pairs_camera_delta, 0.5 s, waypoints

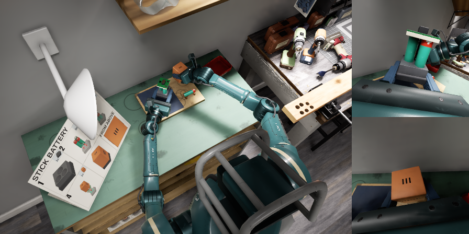R 17 -227 1344, -55 -21 81, 73 -59 34, 55. L -53 -123 1238, 29 -83 48, 96 27 -11, 53. Base. Camera 2014, 4 -47 -88

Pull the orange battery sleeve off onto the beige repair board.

R: position x=+0 y=+10 z=+19 rotation rx=+0.0 ry=+0.2 rz=+0.1 grip=-10 | L: position x=+0 y=+1 z=-1 rotation rx=+0.2 ry=+0.1 rz=+0.4 grip=-10 | base forward=-1 left=+0 turn_left=+0.0
